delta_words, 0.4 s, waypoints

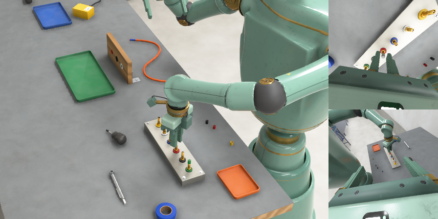R 23 895 1619, 22 48 -85, -97 -2 -26, 110. L 54 1167 1287, 0 100 0, 56 0 83, 19. Camera 1238, 1 63 78, 100 -1 0

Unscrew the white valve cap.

R right 0 L right 1 cw 45
